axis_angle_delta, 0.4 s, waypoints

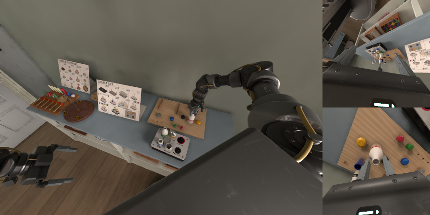R 471 -490 137, 0 0 -100, -2 100 0, 36. L 389 249 319, -7 -57 -82, 99 -13 0, 110. Base. Camera 119 -35 816, 58 -29 -76, -45 -89 0

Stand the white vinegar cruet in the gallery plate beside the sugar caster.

right position: -0.1 0.0 -0.9; rotation: -0.18 -0.76 0.62 0.1
left position: 0.0 0.0 0.0; rotation: -0.36 0.10 -0.93 0.1
base: 0.0 0.0 0.0
